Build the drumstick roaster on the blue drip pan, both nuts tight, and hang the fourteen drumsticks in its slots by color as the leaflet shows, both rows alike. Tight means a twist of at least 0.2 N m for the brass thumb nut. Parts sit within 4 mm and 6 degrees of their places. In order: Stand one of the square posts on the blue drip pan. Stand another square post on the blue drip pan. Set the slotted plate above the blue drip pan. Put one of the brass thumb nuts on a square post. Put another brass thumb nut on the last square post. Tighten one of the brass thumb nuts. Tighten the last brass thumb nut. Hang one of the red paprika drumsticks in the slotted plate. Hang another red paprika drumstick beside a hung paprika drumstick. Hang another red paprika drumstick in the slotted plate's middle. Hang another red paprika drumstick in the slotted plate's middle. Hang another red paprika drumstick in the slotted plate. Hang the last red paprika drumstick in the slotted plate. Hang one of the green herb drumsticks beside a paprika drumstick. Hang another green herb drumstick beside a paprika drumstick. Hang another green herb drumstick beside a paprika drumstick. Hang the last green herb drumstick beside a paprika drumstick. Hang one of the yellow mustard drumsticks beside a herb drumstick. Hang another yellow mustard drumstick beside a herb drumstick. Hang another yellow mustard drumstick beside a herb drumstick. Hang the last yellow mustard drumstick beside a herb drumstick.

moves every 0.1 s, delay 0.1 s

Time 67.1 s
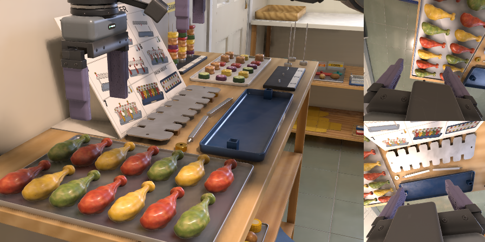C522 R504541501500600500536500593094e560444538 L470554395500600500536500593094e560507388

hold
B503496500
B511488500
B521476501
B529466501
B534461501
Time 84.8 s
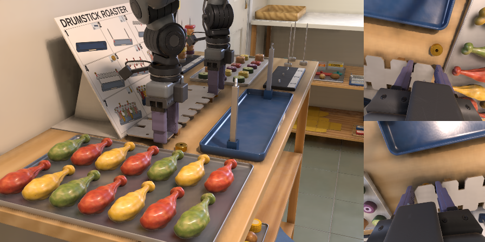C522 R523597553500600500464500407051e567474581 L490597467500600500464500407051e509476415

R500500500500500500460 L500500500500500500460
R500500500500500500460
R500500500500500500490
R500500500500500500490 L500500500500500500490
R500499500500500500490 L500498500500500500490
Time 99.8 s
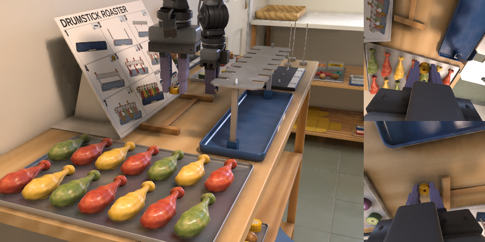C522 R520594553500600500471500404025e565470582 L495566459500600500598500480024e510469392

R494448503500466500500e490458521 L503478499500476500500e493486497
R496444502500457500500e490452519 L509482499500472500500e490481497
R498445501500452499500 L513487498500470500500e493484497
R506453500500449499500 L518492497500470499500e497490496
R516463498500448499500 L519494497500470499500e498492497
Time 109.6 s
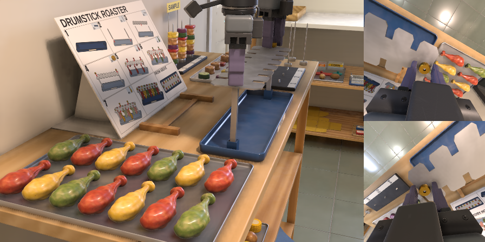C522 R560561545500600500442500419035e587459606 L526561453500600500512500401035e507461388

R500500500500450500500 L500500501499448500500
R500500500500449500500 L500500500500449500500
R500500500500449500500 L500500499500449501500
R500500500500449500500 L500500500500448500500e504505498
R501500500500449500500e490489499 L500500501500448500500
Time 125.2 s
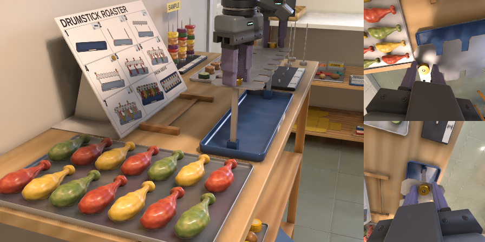C522 R560561544500600500597500525035e575447603 L526561454500600500551500586035e515471384

R500500500500471500500e492492497 L500500500500471500500
R500500500500485500500 L500500500500485500500
hold
hold
R500500500500511500486 L500500500500511500486
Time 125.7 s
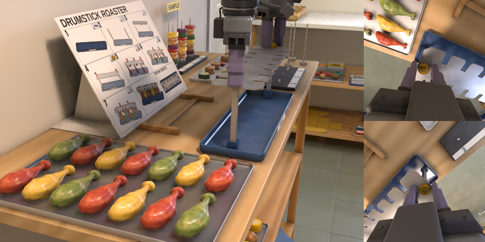C522 R560562544500600500581500558035e572445602 L526561454500600500516500599035e516472384

R500500500500524500500 L500500500500524500500
R500500500500536500500 L500500500500536500500
R500500500500546500500 L500500500500546500500e494493503
R501500500500550500500 L500500500500550500500
R501500501500551500500 L500500500500551500500
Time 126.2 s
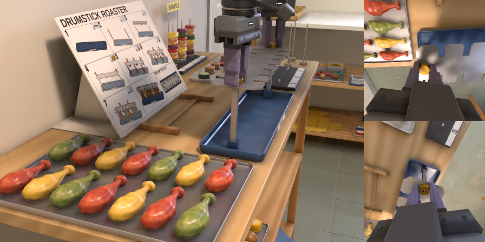C522 R560562544500600500599500489025e577450604 L526561454500600500578500563025e514470384

R501500501500550500500 L500500500500550500500
R500500500500550500500e508507502 L500500500500550500500e493493504
R500500500500551500500 L500500500500551500500
R500500500500551500500 L500500500500551500500
R500500500500550500500 L500500500500551501500
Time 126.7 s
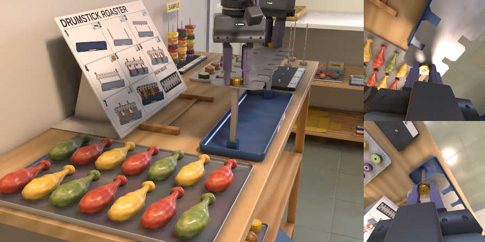C522 R560562545500600500555500416025e583455606 L526561454501600500598499480025e511466386

R500500500500550500500e507507501 L500500500500551501500
R500500500500551500500 L500500500500550500500e493491504
R500500500500551500500 L500500500500550500500
R501500500500550500500 L500500500500551500500
R501500500501550500500 L500500500500551500500
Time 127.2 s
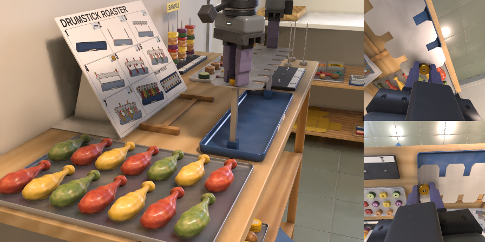C522 R560562545500600499452499412025e588459606 L526562454500600500528500404025e508463388

R500500500501551499500 L500500500500551500500
R500500500500551499500e504506499 L499500500500551500500e494491505
R500501500500551500500 L500500500500550500500
R501501500500551500500 L500500500500550500500
R501500500500551500500e505506499 L500500500500551500500
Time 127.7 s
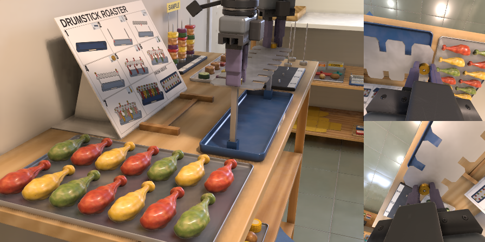C522 R560562545500600500400500491025e591463606 L526562454500600500436500423025e505459391

R501501500500551500500 L500500500500551500500
R500501500500551499500 L500500500500551500500e493490507
R500500500500550499500 L500500500500551500500
R500500500500550500500 L500500500500551500500
R500501500500551500500e505505499 L500500500500550500500
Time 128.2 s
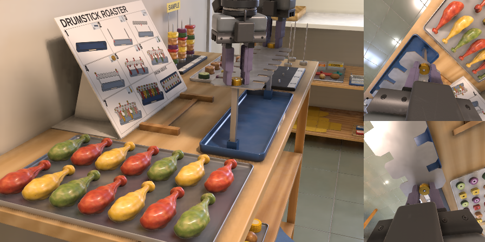C522 R560562545500600500430500571025e595467605 L526562454500600500400500501025e502454394

R500500500500551500500 L500500500500551500500
R500500500500551500500 L500500500500551500500
R500500500500551500500 L500500500500551500500e494489510
R500500500500549500500 L500500501500549500500
R500500500500540500500 L500500500500540500500
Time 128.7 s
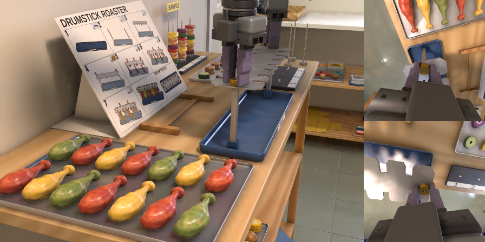C522 R560562544500600500521500598025e598470604 L526562454500600500446500584025e499449399

R500500500500528500500 L500500500500528500500
R500500500500515500500 L500500500500515500500
hold
hold
R500500500500489500510e495496501 L500500500500489500510
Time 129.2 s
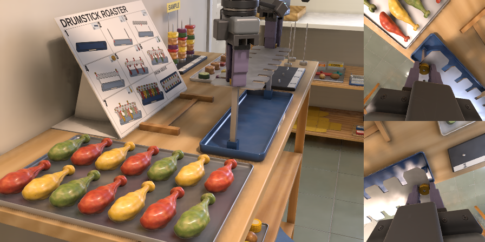C522 R560562544500600500554500584025e599471604 L526562454500600500479500598025e498447400

R500500500500476499500 L500500500500476500500
R500500501500463499500 L500500500500464500500
R501500500500454500500 L500500500500455500500
R501500500500450500500 L500500500500451500500
R500500500500449500500e493493501 L500500500500449500500e504508494
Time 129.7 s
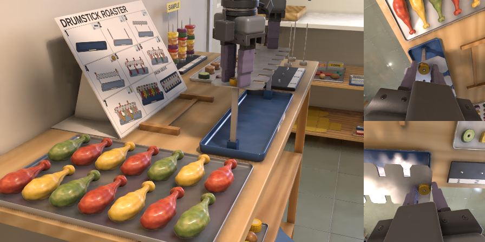C522 R561562545500600500484500599035e596469605 L526562454500600500420500560035e500452396

R499500500500449500500 L500500501500449500500
R499500500500449500500 L500500500500450500500
R500500500500449500500 L500500500500450500500
R500500500500449500500e494492502 L500500500500450500500
R500500501500449500500 L500500500500450500500
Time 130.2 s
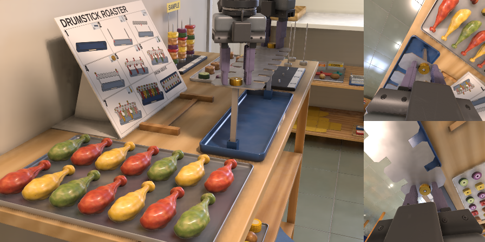C522 R560562544500600500409500541035e593465605 L526562454500600500406500467035e503456392

R500500500500449500500 L500500500500450500500
R501500500500449500500e493492501 L500500500500450500500e504507497
R500500500500449500500 L500500500500450500500
R499500500500449500500 L500500500500449500500
R500500500500449500500 L500500500500449500500
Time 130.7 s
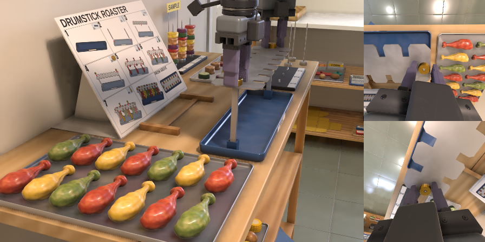C522 R560562545500600500411500455035e589461606 L526561454500600500465501406035e507460389

R500500500500449500500e493491501 L500500500499450500500
R500500500500449500500 L500500501499450500500
R500500500499449500500 L500500501500450500500e504506498
R501500500499449500500 L501501499500450500500
R500500500500449500500 L500500500500450500500
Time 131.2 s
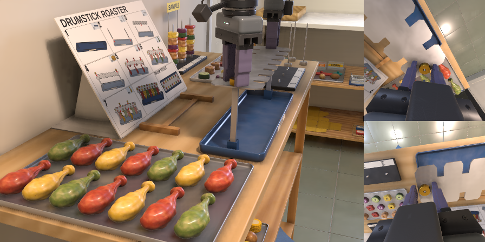C522 R561562545500600500489500401035e585457606 L526562454500600500558500419035e509464387

R500500500500449500500e489490498 L500500500500450500500
R499500500500449500500 L500500500500450500500
R500499500500449500500 L500500500500450500500e504505499
R501500500500449500500 L500500500499450500500
R500500500500449500500 L499500500500450500500
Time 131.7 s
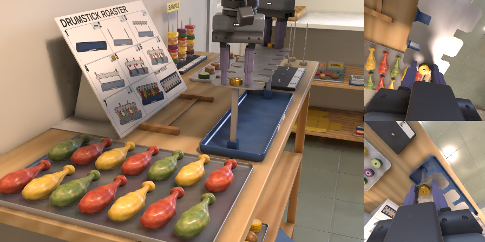C522 R560562545500600500577500436035e580452605 L526562454500600500600500502035e512468385

R499500500500450500500 L500500500500450500500
R500500499500449500500e488489496 L500500499500449500500
R500500501500449500500 L500500501500449500500
R500500500500451500500 L500500500500452500500e503503500
R500500500500460500500 L501500500500461500500
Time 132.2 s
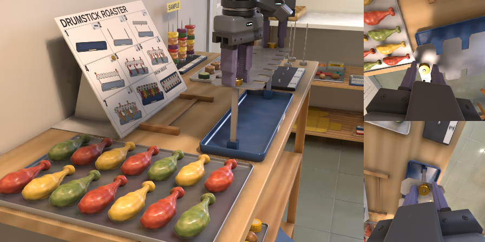C522 R560562545500600500596500529035e574447603 L526562454500600500554500584035e515471384

R500499500500472500500 L500500500500472500500
R500500500500485499500 L500500500500485500500
R500500500
hold
hold
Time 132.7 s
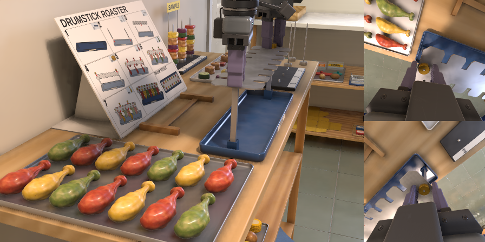C522 R560562544500600500579500561035e572445602 L526562454500600500522500598035e516472384

R500500500500511500481 L500500500500511500482
R500500500500525500500 L500500500500524500500
R500500500500538500500 L500500500500538500500
R500500500500548500500 L500500500500548500500
R500501500500553500500 L500500500500551500500
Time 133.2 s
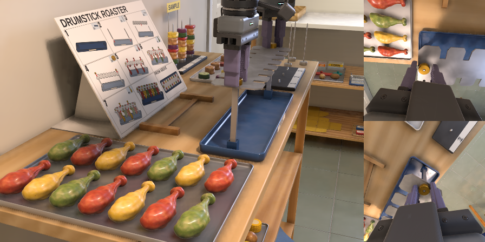C522 R560562544500600500600500510025e576449604 L526562454500600500570500572028e515471384

R500501501500553500500e509509503 L500500500500552500500e493492504
R501501500501553500500 L500500500500553500500
R501501500501553500500 L500500500500552500500
R501501500500553500500 L500500500500552500500
R500501500500554500500 L500500500500553500490e493492505
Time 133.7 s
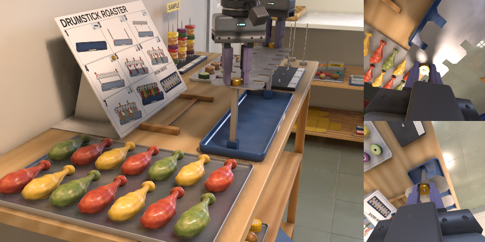C522 R560562544500600500568500426025e582454605 L526562454500600500599500490024e512467385

R501501500500554500500 L500500500500553500500
R501501500500553500500e507507500 L500500500500552500500
R501501500500553500500 L500500500500552501500
R500501500500553499500 L500500500500553500500
R500501500500553499500 L500500500500553500500
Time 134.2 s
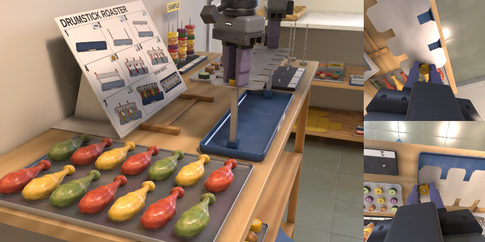C522 R560562545500600499462499408025e587459606 L526562454500600500534500406024e508463388

R500501500501554500500 L500500500500552500500e493492505
R501501500501554500500e505507499 L500500500500552500500
R501501500500553500500 L500500500500553500500
R501501500500553500500 L500500500500553500500
R501501500500553499500 L500500500500552500500
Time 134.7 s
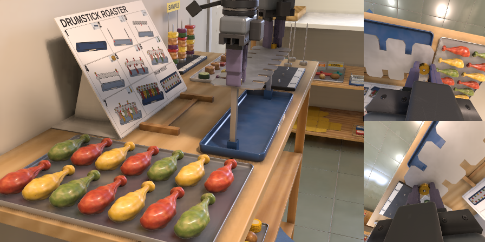C522 R560562545499600500403499476025e592463606 L526562454500600500446500416024e505459390

R500501500500554499500e503506498 L500500501500552500500e493491507
R501501500500554499500 L500500500500553500500
R501501499500553500500 L500500500500553500500
R501501499500553500500 L500500500500552500500
R500500499500554500500e504506498 L500500500500553500500e494490508
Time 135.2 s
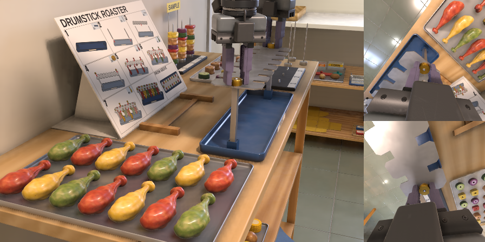C522 R560562545499600500429499571024e595467605 L526562454500600500400500502023e502454394

R500500500500552500500 L500500500500551500500
R500500500500542500500 L499500500500541500500
R500500500500531500500 L499500500500530500500
R499500499500517500500 L500500500500517500500
hold
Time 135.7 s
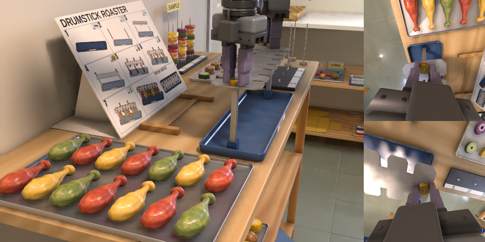C522 R561562545500600500500500600025e597470604 L526562454500600500428500570023e500451397

hold
R500500500500511500500 L500500500500513500500
R500500500500522500500 L500500500500523500500
R500500500500525500500 L500500500500526500500
R500500500500523500500e501501500 L500500500500524500500
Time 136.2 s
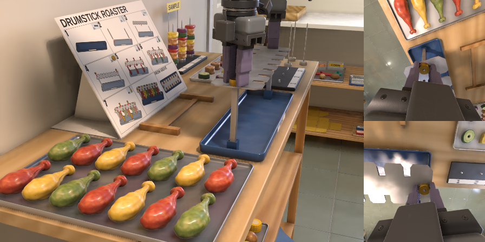C522 R560562545500600500522500598024e598471604 L526562454500600500446500584025e499449398

R500500500500514500500 L500500500500515500500
hold
hold
R500500500500507500500
R500500500500513500500
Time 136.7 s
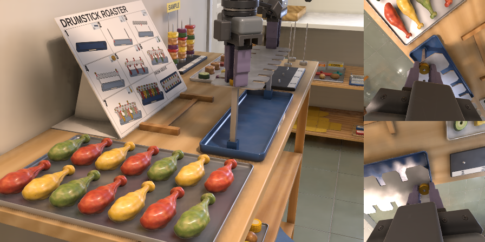C522 R560562544500600500538500592023e598471604 L526562454500600500461500592025e499449399

R500500500500515500500
R500500501500514500500
R500501501500509500500
hold
hold
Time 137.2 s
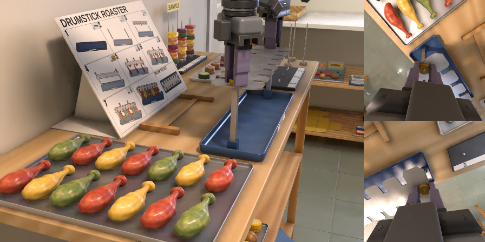C522 R560562544500600500556500583024e599471604 L526562454500600500461500592025e499449399

R500501500500501500518 L500500500500501500518
hold
hold
L500500500500500500500
hold
R501500500
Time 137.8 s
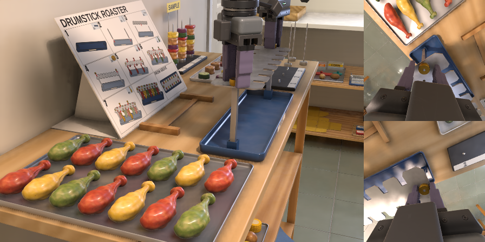C522 R560562544500600500557500582040e599472604 L526562454500600500462500592043e499449399

hold
R500500500
R500499500500497500500 L500499500500497500500
R500497500500491500500 L500498500500492500500
R500495500500483500500 L500495500500483500500e500498498
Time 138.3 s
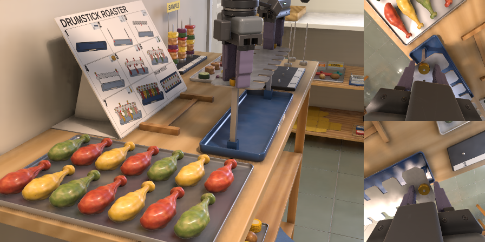C522 R561561545500600500551500586042e599471604 L526561454500600500457500590043e499449398

R500492500500473500500 L500491500500472500500e500497496
R499489500500463500500e487485505 L499489500500463500500
R499486500500456500500e483479506 L500487500500456500500
R499486500500456500500e483477506 L500486501500455500500
R501488500500460500500e487481504 L500488500500460500500
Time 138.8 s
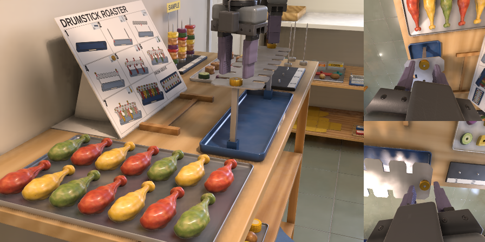C522 R560555544500600500483500599042e592463607 L526555454500600500408500539043e500448395

R500490501500468500500 L500491500500469500500
R500494500500479500500 L500494500500479500500
R500497500500489500500 L500497500500488500500
R500499500500496500500
hold
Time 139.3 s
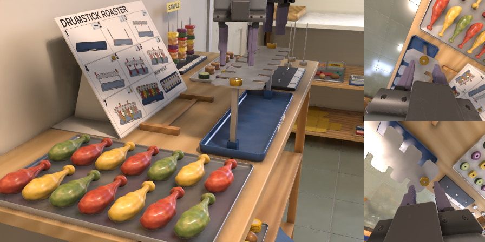C522 R560552544500600500449500586042e591459607 L526552454500600500400500504043e500448393

R500500500
hold
B501503499
B505512496
B510525492
R498500498500500500500 L498499498 B514538489
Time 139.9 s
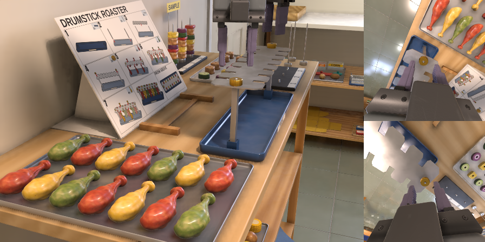C522 R558552541500600500451500587042e588459603 L522552451500600500400500506043e495448390

B517547486
B520553484
B522555483
B521554483
B519550484
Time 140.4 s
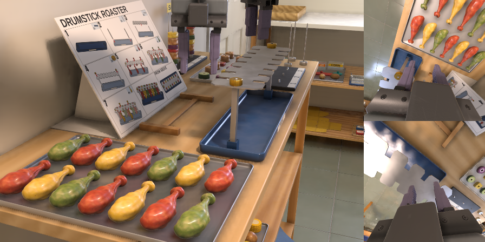C522 R541552521500600500456500590042e575459581 L499552433500600500401500512043e470448374

B516543487
B513532490
B508520493
B503508497
hold
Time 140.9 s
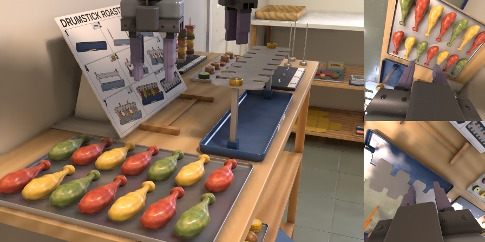C522 R531552511500600500459500591042e568459570 L487552424500600500401500516043e455448366

hold
hold
hold
hold
hold
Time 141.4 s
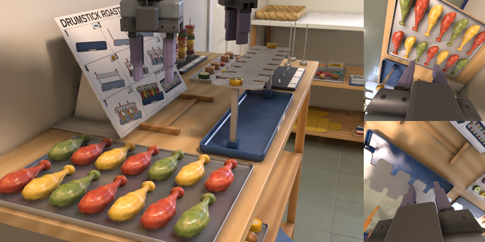C522 R532552511500600500459500591042e568459570 L487552425500600500401500515043e456448367

R498500496499498500490 L495503500500493500503
R496499491498496501500 L489506499500483500500
R492498485497493501500 L480510499500471500500
R490498479496490502500 L473514499500460500500
R488497476496489503500 L469516498500454500500
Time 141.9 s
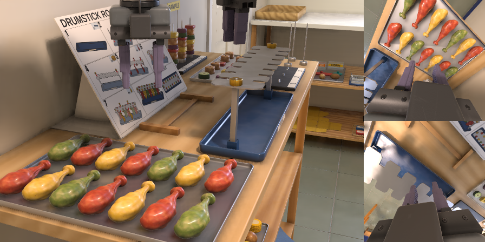C522 R528551505498600496449503586032e565461569 L479556424500600500404500473046e457450363

R488497475496489502500 L468517498500452500500
R487497475495488502500 L467518498500451500500e504508496
R486497475495488503500 L466517498500451501500e503508499
R488497475496489504500 L467517499500451501500e504511500
R488497474496489504500 L467517499500451500500e504512501
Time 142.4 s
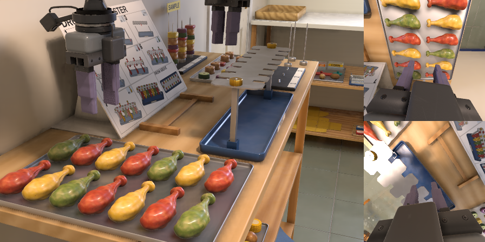C522 R521550490495599487431506572032e557464564 L460566423500600500467500406046e459456361

R488497475495488504500 L467517498500452500500e504512503
R487497475495488504500 L467517498500451501500e504513505
R488497475496489504500 L468518499500451501500
R488497475496489504500 L468518499500452500500
R487497475496488505500 L468517499500453500500
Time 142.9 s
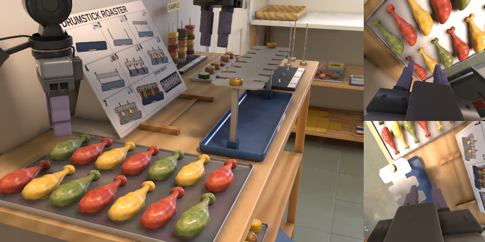C522 R514548476491597477416506554032e550466558 L442576422501600500557500418046e462464365

R487497475496489505500e487501490 L470518499500455501500
R488497476496490505500 L477522498500465501500
R489497478497490505500 L485524499500477500500
R493498483498492503500 L493520500500488500500
R495498489498495502500 L497513501
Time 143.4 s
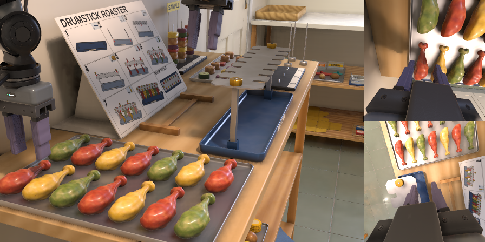C522 R508547464489594469407501537032e544467553 L431588421501600500593499463046e465472374

R497499495 L499506500500500501500
L500502500
hold
hold
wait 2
R500500501
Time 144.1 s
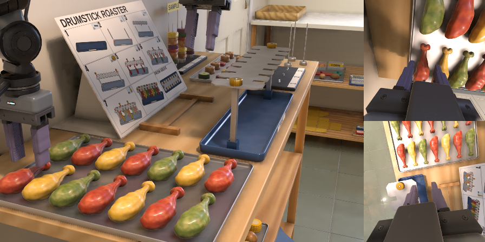C522 R508546462488594468406500535032e543468553 L431589421500600500593500463046e465473375

hold
hold
hold
L500502500500501500494
L499506501
L499510501500501500500
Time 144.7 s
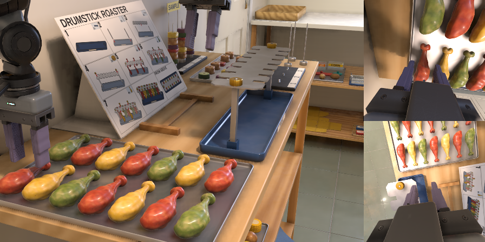C522 R508546463488594468406500535032e544468553 L431591421500600500592500462046e465474376

L499513501500502500500
L500514501
L500514501
L500510500
L500506499
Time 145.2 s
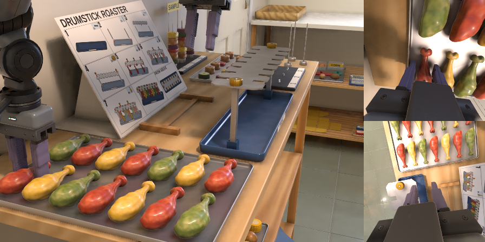C522 R508546463488594468406500535032e544468553 L430598422500600500592500460040e468477382

R500500500
L500501500
hold
hold
L500500500500500500496
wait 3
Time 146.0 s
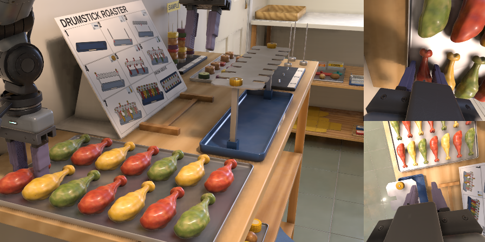C522 R508546463488594468406500535032e544468553 L430598422500600500592500460040e468478383

hold
L500500500500500500496
hold
L500500500500500500496
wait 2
L500499500500500500496
